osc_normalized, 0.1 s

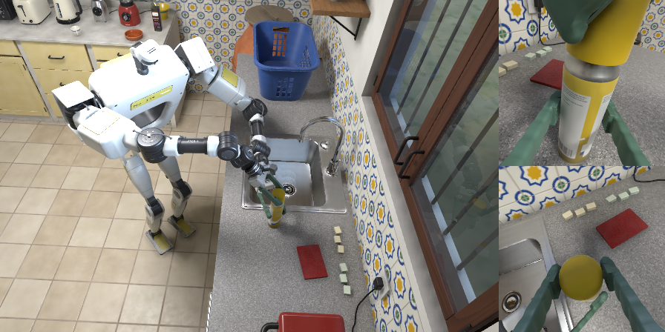R 811 146 1119, 57 35 -74, 53 -85 0, 54. L 812 143 1002, 87 -38 -31, -40 -92 -1, 53. Camera 1340 -581 2269, -47 48 -74, 68 73 4

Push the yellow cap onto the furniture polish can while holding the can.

[0.001, -0.001, -0.023, 0.000, 0.000, 0.000, 0.30, 0.000, 0.000, 0.000, 0.000, 0.000, 0.000, 0.23]
